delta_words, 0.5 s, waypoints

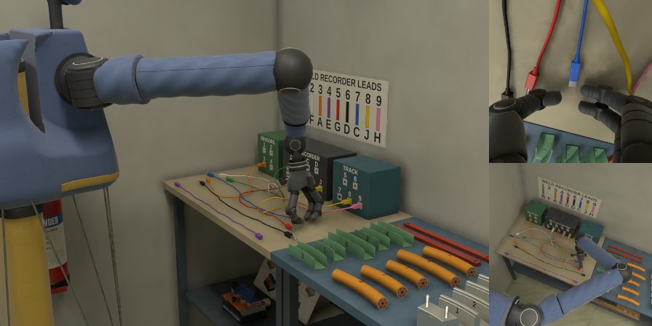R 194 726 1919, 14 98 -15, 68 2 73, 27, tips 0 -26 159, 15 25 160, -15 24 160. Base. Camera 739, 0 26 97, 100 2 0

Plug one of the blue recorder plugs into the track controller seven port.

R left 36 down 4 away 38 tipaway 0 close 1t500500500i500500501m500500500 B500500500
